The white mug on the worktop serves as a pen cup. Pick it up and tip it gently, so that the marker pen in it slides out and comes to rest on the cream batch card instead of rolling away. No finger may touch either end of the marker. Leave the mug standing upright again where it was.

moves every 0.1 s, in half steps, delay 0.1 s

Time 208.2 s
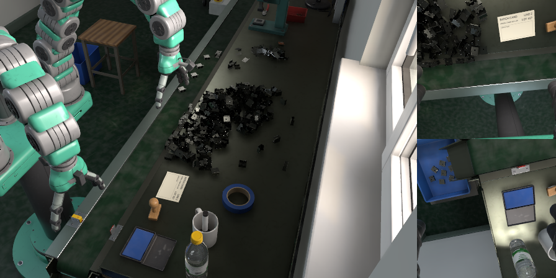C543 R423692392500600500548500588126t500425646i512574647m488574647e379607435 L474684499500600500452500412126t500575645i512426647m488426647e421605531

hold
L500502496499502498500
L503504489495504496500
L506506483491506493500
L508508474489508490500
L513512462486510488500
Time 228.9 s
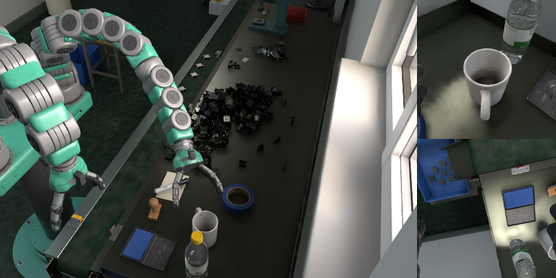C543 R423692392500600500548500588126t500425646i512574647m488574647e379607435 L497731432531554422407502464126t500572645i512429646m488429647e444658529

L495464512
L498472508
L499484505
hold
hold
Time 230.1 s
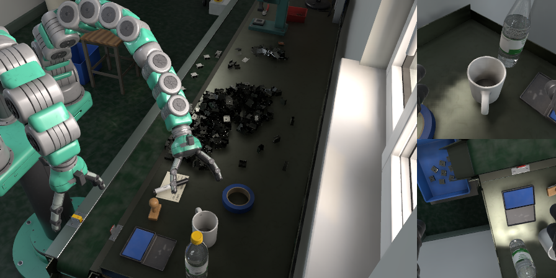C543 R423692392500600500548500588126t500425646i512574647m488574647e379607435 L495723436530554421406501465126t500572645i512429646m488429647e443649532

done
